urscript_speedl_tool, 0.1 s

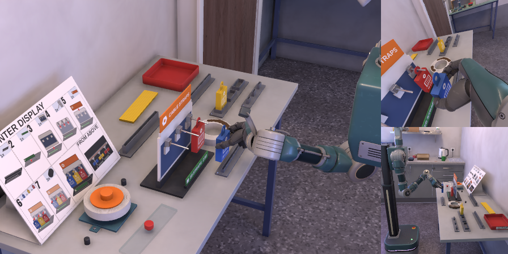R 100 978 1422, -73 58 37, 45 -1 90, 53, tips 16 12 124, 24 80 125, 7 80 125, -10 43 56, -22 42 51. Base. Camera 1893, 0 55 84, 100 0 0

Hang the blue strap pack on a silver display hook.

speedl(in_tool([-0.018, -0.213, -0.010, 0.00, 0.00, 0.00]), a=5)
rq_move(155)
set_thumb([0.000, 0.000, 0.000])
set_index([0.000, 0.000, 0.000])
set_middle([0.000, 0.000, 0.000])
set_ring([0.000, 0.000, 0.000])
set_little([0.000, 0.000, 0.000])
set_base([0.000, 0.000, 0.00])
